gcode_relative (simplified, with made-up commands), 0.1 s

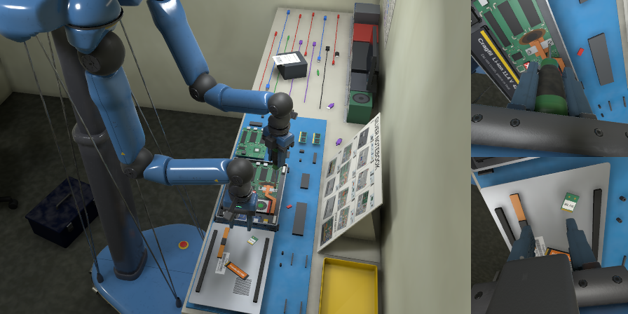R 434 -248 110, 0 0 -100, 100 -1 0, 44. L 509 -6 172, 0 0 -100, 82 -58 0, 30. Base. Camera 618 -1194 1259, -15 73 -67, 98 19 -1

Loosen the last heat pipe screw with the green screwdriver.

T2 G91 G1 X0.3 Y0.7 Z-1.9 A-0.4 B-0.2 C-2.3 S20.1
